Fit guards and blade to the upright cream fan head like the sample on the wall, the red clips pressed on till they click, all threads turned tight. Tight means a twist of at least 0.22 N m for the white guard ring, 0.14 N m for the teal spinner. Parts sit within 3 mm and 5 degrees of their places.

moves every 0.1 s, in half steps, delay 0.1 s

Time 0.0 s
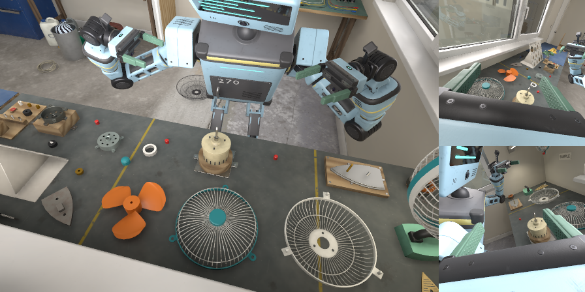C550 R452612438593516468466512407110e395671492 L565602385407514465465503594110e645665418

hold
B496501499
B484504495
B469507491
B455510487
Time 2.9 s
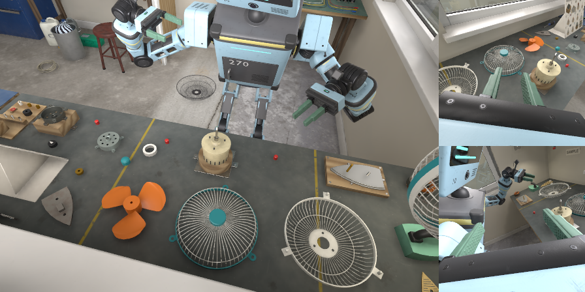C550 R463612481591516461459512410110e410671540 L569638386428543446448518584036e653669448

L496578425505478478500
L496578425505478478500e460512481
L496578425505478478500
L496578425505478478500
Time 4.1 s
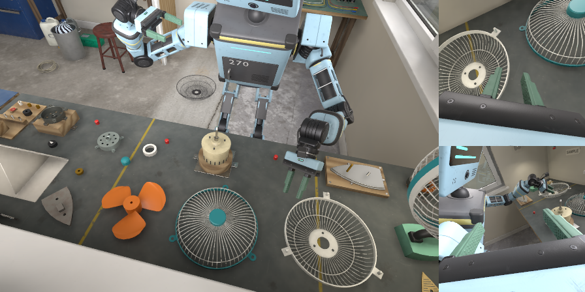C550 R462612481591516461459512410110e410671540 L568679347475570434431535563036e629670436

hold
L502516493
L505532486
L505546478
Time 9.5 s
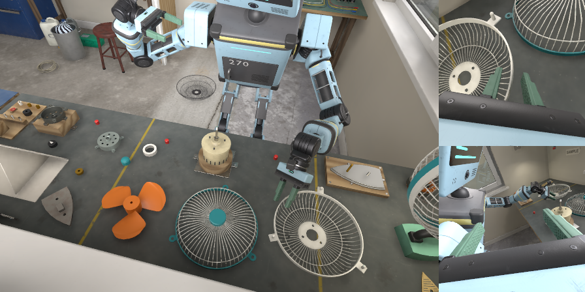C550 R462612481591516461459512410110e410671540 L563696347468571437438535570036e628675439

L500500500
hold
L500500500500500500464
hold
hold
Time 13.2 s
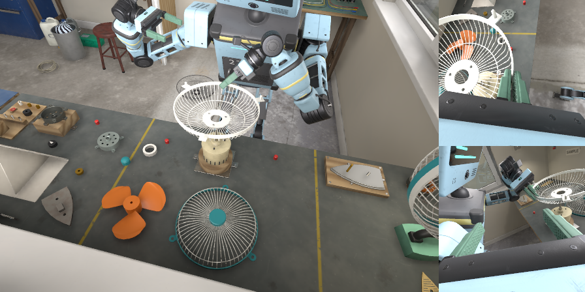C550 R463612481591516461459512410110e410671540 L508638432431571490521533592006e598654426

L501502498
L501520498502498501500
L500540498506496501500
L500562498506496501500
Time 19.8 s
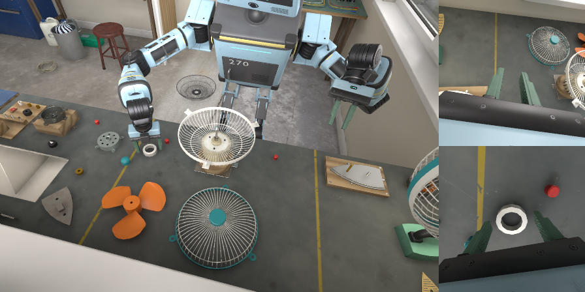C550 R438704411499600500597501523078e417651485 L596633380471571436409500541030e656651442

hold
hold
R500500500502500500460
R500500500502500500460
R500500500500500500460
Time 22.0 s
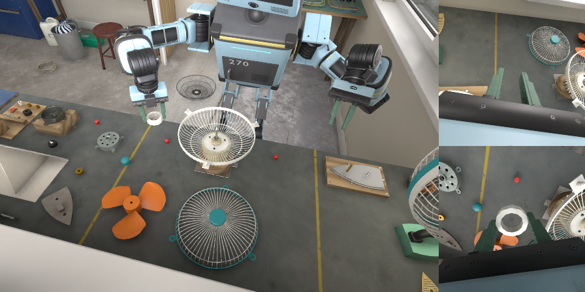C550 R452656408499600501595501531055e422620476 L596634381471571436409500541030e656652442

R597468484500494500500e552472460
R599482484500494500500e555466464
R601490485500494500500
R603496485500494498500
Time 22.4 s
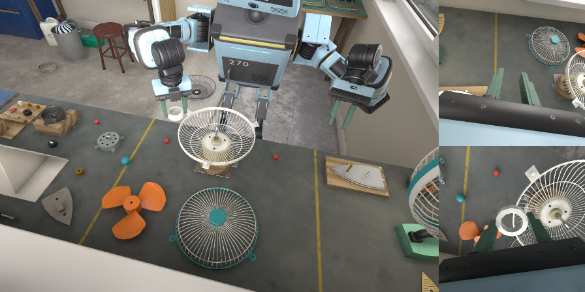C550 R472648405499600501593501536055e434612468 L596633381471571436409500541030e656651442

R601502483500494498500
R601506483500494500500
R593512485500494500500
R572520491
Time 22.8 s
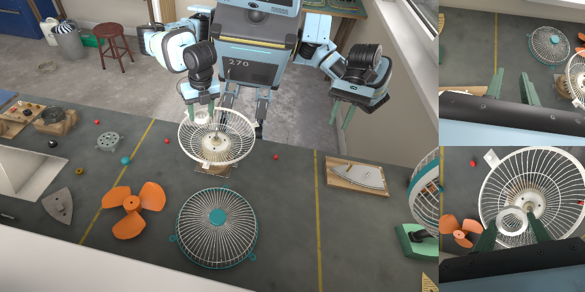C550 R494648402499600501592501540055e448611460 L596633381471571436409500541030e656651442

R546524493498496499500
R520516497
R506506499
hold
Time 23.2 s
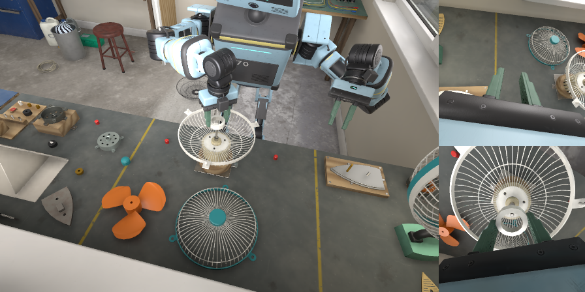C550 R505652400499600500591501542055e455612456 L596633380471571436409500541030e656651442

R500500500
R500504500
R498520500
R498538500
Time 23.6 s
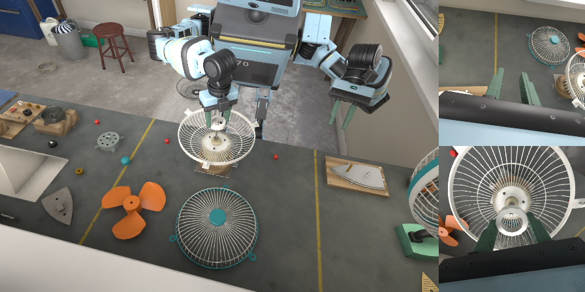C550 R505653400499600500591501542055e455612456 L596633381471571436409500541030e656651442

R498554500
R500564498
R500562500e493522498
R500554500e494518499
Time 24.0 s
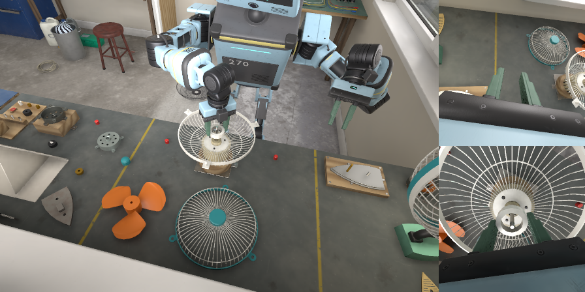C550 R505664400499600500591501542055e453618456 L596633381471571436409500541030e656651442

R500540500e496516499
R500530500e498516499
R500522502
R500518500
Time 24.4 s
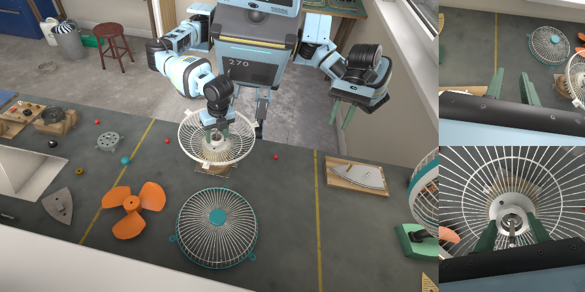C550 R505673400499600500591501542055e452622456 L596633381471571436409500541030e656651442

R500514498
hold
hold
R500512500500544500500
R500508500502590500500
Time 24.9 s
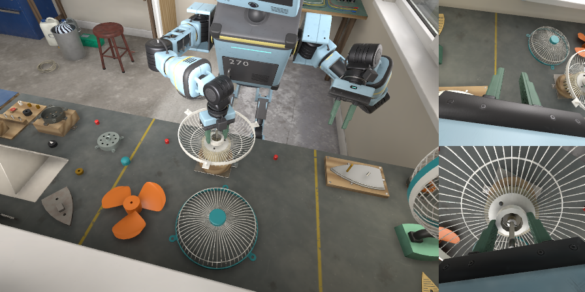C550 R505673400499600500591501542055e452622456 L596633381471571436409500541030e656651442

R500508500502608500500
R500508500500610500500
R500508500500612498500
R500508500501610498500
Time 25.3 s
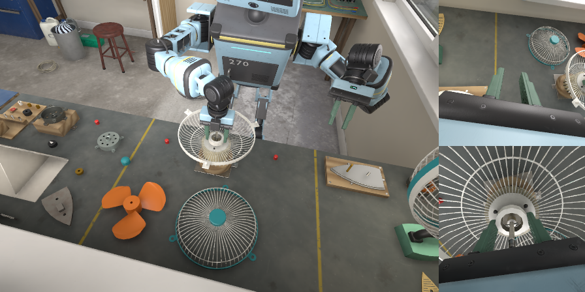C550 R505673400499600500596501473055e452622456 L596633381471571436409500541030e656651442

R500508500501612498500
R500508500500612498500e498496500
R502508500500610498500e500494500
R502508500500610498500e500494500
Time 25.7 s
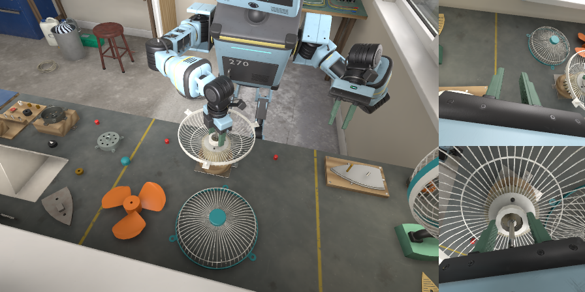C550 R505673400499600500547501412055e452621456 L596633381471571436409500541030e656652442

R502508500500612498500
R502508500500612500500
R502508500500612500500
R501508498500610498500
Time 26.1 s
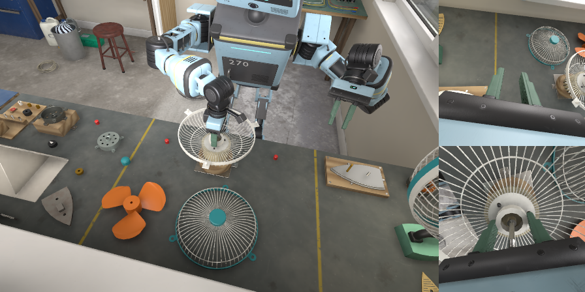C550 R505673400499600501468500405055e452620456 L596633381471571436409500541030e656652442

R501508498500610500500
R501508498500612500500
R501508498500610498500
R501508498500610500500e500492500
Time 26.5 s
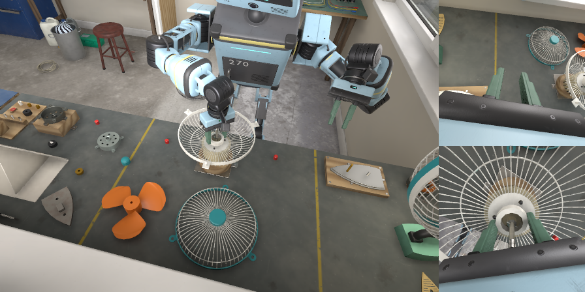C550 R505673401499600501409499458055e452619456 L596633381471571436409500541030e656652442

R501508498500610500500e502492501
R501508498500610498500e499492502
R500508498500610498500
R500508498500610498500
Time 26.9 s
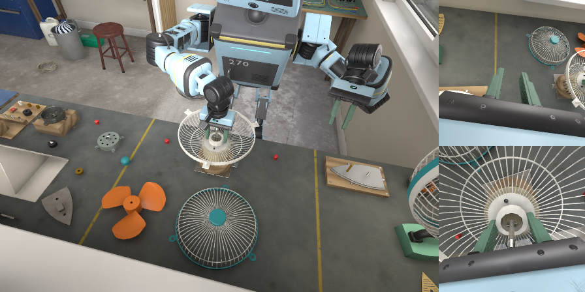C550 R505673401499600501407499536055e452617456 L596633381471571436409500541030e656652442

R500508498500610498500
R500508498500610498500
R500508498500610498500
R500508498500610498500
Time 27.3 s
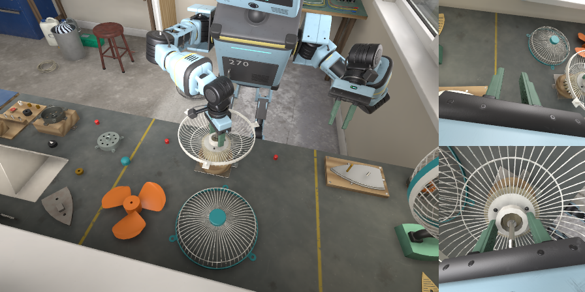C550 R505673401499600501461499592055e453615457 L596633381471571436409500541030e656651442

R500508498500610498500
R500508498500604500500e504486501
R500508498500568500500
hold
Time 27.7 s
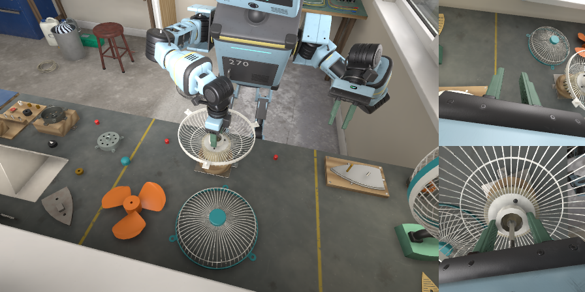C550 R505674400500600500538500593055e453613457 L596633381471571436409500541030e656651442

hold
hold
R500508500500502500511
hold
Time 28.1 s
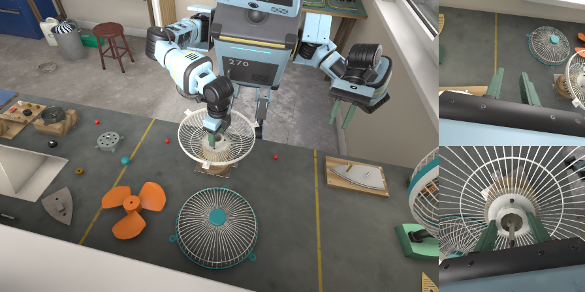C550 R505674400500600500548500588055e453613457 L596633381471571436409500541030e656651442

hold
hold
R500496500500476500500
R498494500500434500500
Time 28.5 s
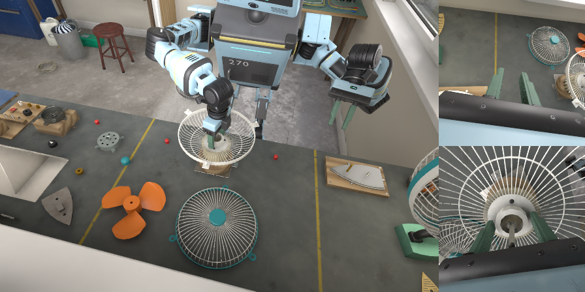C550 R505675400500600500547500588066e453613457 L596633381471571436409500541030e656651442

R498494500500404502500
R500496500500394502500
R500498500500392500500
R500500500500394500500
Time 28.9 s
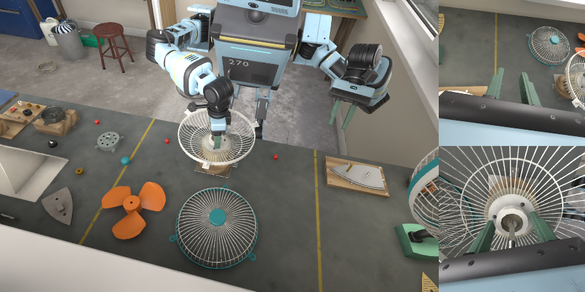C550 R505673400499600501480499598066e453615457 L596633381471571436409500541030e656651442

R500502500500392500500
R500500500498392500500
R500500500498392500500
R500500500500392500500
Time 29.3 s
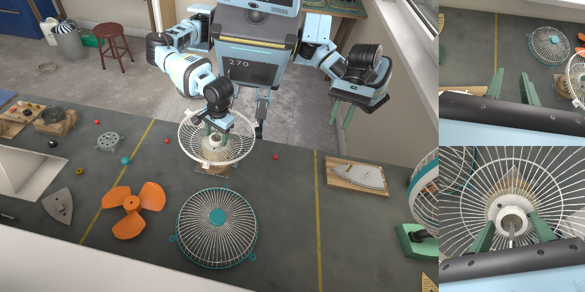C550 R505673400499600500416499554066e452617456 L596633380471571436409500541030e656651442

R500500500500394500500e502502500
R500500500500394500500
R500500500500394500500
R498502500500392500500
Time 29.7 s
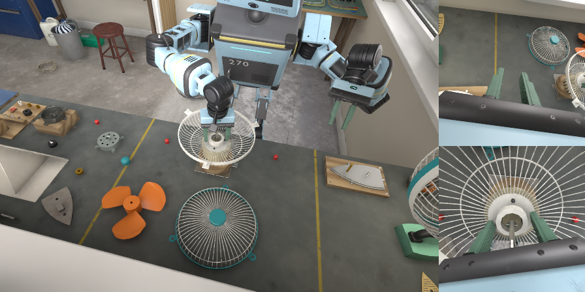C550 R505674400499600501402499480066e452618456 L596633381471571436409500541030e656651442

R500500500500394500500
R500500500500394500500
R500500500500394500500
R500500500500392500500
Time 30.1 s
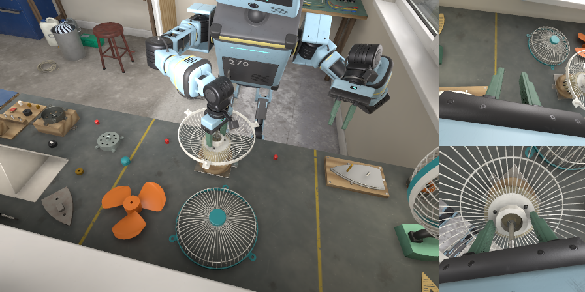C550 R505674400499600501445500416066e452620456 L596633381471571436409500541030e656651442

R500500500500394500500e500500500
R500500500500392500500
R500500500500394500500
R500500500500394500500
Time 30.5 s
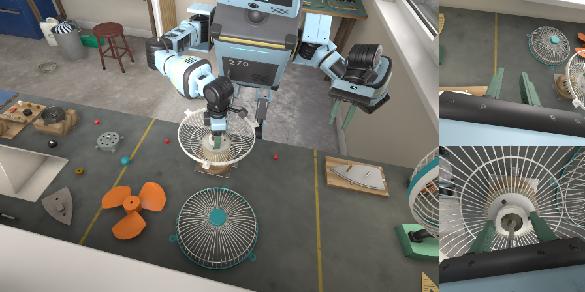C550 R505674400499600501521501402066e452621456 L596633381471571436409500541030e656651442

R500500500500394500500
R500500500500392500500
R500502500500394500500
R500500500500394500500
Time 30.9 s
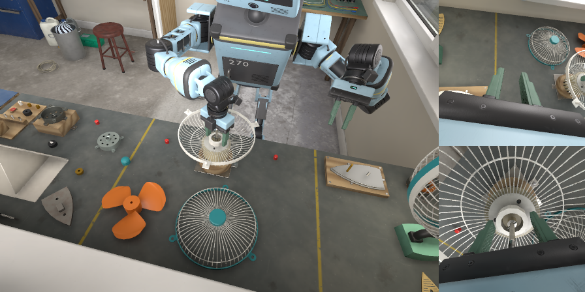C550 R505674400499600501584501446066e452622456 L596633381471571436409500541030e656651442

R500500500500394500500e500500500
R500500500500394500500
R500500500500394500500
R500500500500392500500
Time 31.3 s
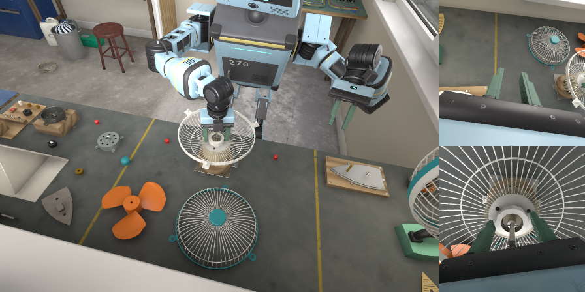C550 R505674400499600501598501521066e452623456 L596633381471571436409500541030e656652442

R500500500500416500500
R500500500500460500500
R500500500500490500500
hold
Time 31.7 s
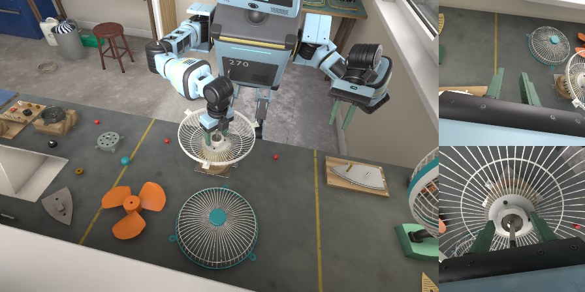C550 R505673400499600501577500564066e452624456 L596633381471571436409500541030e656652442

hold
R500500500500500500483
hold
hold
hold
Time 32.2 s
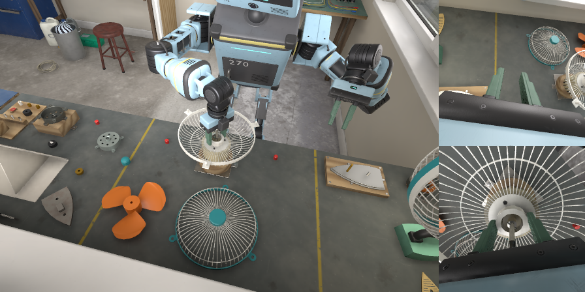C550 R505674401499600501577500564055e452624456 L596633381471571436409500541030e656652442

R500500498500526500500
R500500500500570500493
R500500500500600500500e499488502
R500500500500612500500
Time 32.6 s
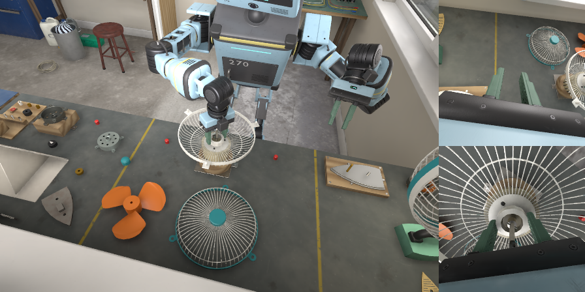C550 R505674401499600501589500545055e452624456 L596633381471571436409500541030e656652442

R500500500500612500500
R500500500500614500500
R500500500500614500500
R500500500500612500500
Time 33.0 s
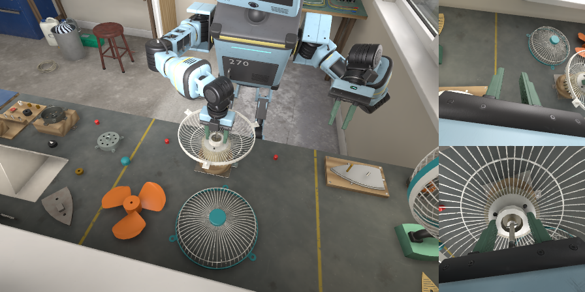C550 R505674401499600501593501464055e452622456 L596634381471571436409500541030e656651442

R500500500500612500500
R500500500500612500500
R500500500500612498500
R500500500500614498500e500488500
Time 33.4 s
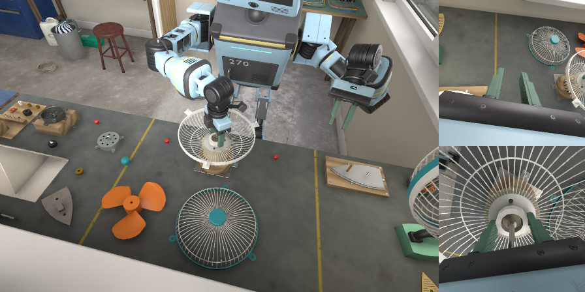C550 R505674400499600500537501407055e452622456 L596633380471571436409500541030e656651442

R500500500500614500500
R500500500500614500500
R500500500500612500500
R500500500500614500500
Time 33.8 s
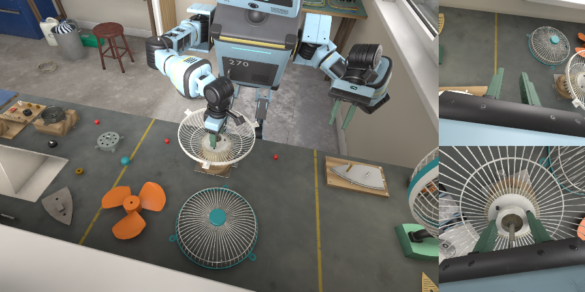C550 R505674400499600500456500410055e452620456 L596633380471571436409500541030e656651442

R500500500500614500500
R500500498500612500500
R500500498500612498500
R500500498500612498500
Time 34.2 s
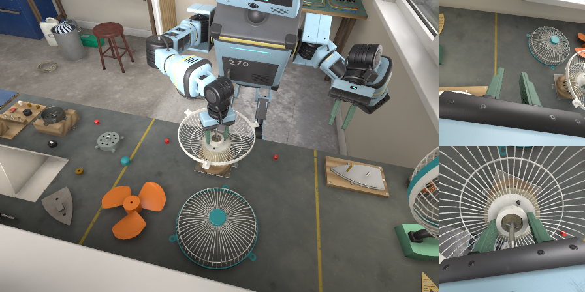C550 R505674400499600500404499473055e452619456 L596633381471571436409500541030e656651442

R500500500500614498500e502488500
R500500500500614498500
R500500500500612498500
R500500498500614498500
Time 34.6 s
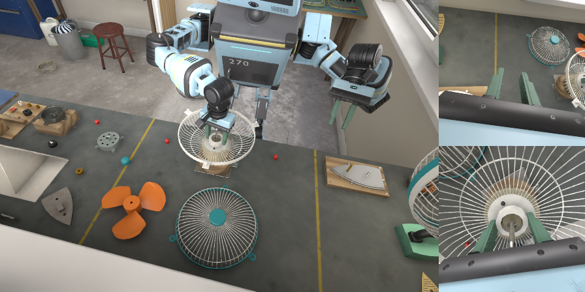C550 R505674400498600500415499552055e452617456 L596633380471571436409500541030e657651443

R500500498500614498500
R500500500500612498500e500488502
R500500500500612498500
R500500500500612500500
